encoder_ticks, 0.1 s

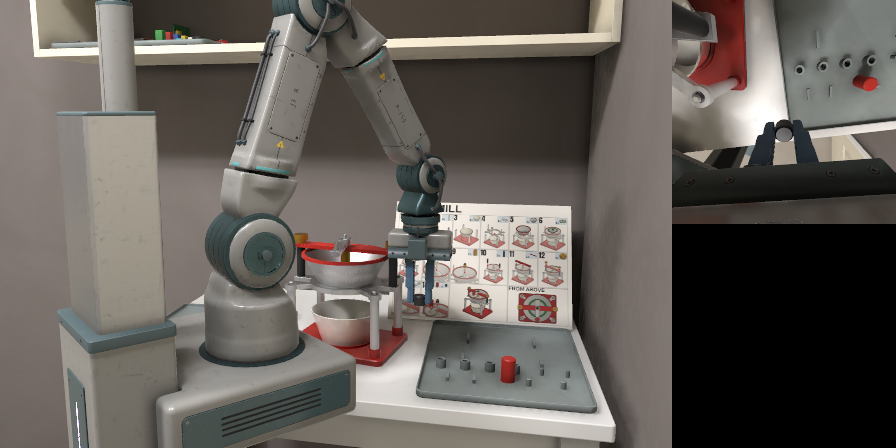R joints 7 11 3 136 -2 33 -41, 394 -24 159, 0 -1 -100, 62 -78 1, 21. Torso joints 489. Base. Camera -402 -861 495, 58 80 -17, 81 -59 0
2127,2177,2085,3590,2026,2425,1585,21,489,0,0,2048

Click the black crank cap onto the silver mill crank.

2074,2115,2115,3571,2039,2506,1668,0,489,0,0,2048
